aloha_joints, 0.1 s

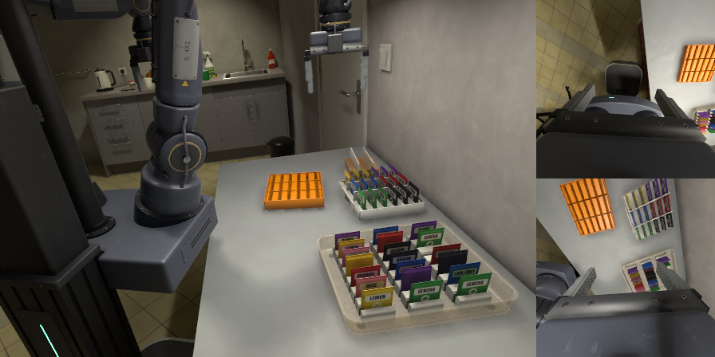R joints 47 -4 -3 84 -13 85 -50, 244 -542 365, 0 0 -100, 0 -100 0, 110. L joints -42 23 1 84 -15 87 46, 377 -2 381, 0 0 -100, 0 -100 0, 110. Torso joints 565. Base. Camera -550 -564 500, 88 24 -41, 21 -97 -11
[-0.733, 0.405, 0.024, 1.458, -0.261, 1.527, 0.801, 1.00, 0.815, -0.068, -0.051, 1.464, -0.229, 1.478, -0.876, 1.00, 0.565, 0.000, 0.000, 0.000]

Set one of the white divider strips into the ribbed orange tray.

[-0.734, 0.405, 0.025, 1.458, -0.262, 1.527, 0.802, 1.00, 0.816, -0.069, -0.052, 1.465, -0.228, 1.477, -0.878, 1.00, 0.565, 0.010, -0.008, 0.055]
